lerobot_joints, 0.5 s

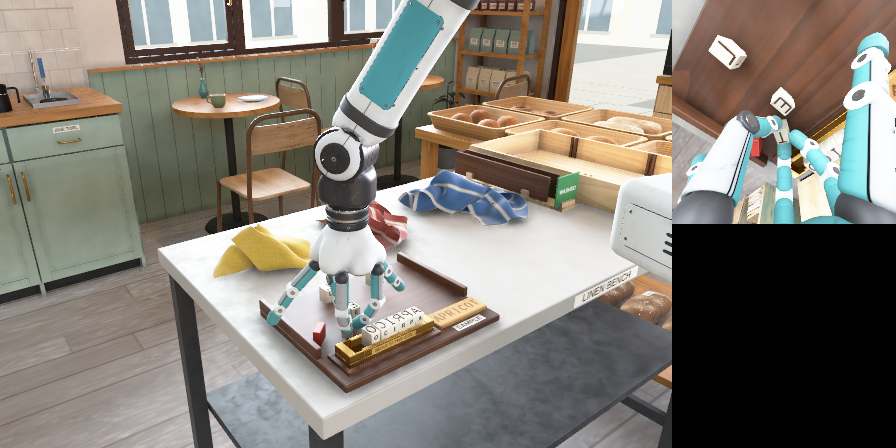R joints -47 50 98 0 32 -139, 432 399 42, 0 0 -100, -100 -10 0, 17, tips 0 -17 147, 107 -35 134, 8 11 146, -11 15 148, -104 -34 136. Torso joints 794. Base. Camera -239 643 489, 87 -30 -39, -33 -94 -2
{"j1.pos": -46.8, "j2.pos": 50.1, "j3.pos": 98.0, "j4.pos": 0.2, "j5.pos": 31.7, "j6.pos": -139.1, "grip.pos": 11, "thumb_x.pos": 0.0, "thumb_y.pos": -17.3, "thumb_z.pos": 146.9, "index_x.pos": 107.4, "index_y.pos": -34.6, "index_z.pos": 134.2, "middle_x.pos": 8.2, "middle_y.pos": 11.4, "middle_z.pos": 146.4, "ring_x.pos": -10.5, "ring_y.pos": 15.3, "ring_z.pos": 147.6, "little_x.pos": -104.4, "little_y.pos": -34.2, "little_z.pos": 136.0, "t1.pos": 794.2, "forward.pos": 0.0, "left.pos": 0.0, "turn_left.pos": 0.0}

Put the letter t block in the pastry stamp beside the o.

{"j1.pos": -47.0, "j2.pos": 44.9, "j3.pos": 100.0, "j4.pos": 0.2, "j5.pos": 35.0, "j6.pos": -132.3, "grip.pos": 1, "thumb_x.pos": 0.0, "thumb_y.pos": -13.1, "thumb_z.pos": 145.0, "index_x.pos": 106.5, "index_y.pos": -34.7, "index_z.pos": 135.2, "middle_x.pos": 7.2, "middle_y.pos": 10.6, "middle_z.pos": 145.3, "ring_x.pos": -7.6, "ring_y.pos": 10.5, "ring_z.pos": 145.0, "little_x.pos": -101.4, "little_y.pos": -33.2, "little_z.pos": 138.3, "t1.pos": 794.2, "forward.pos": 0.0, "left.pos": 0.0, "turn_left.pos": 0.0}
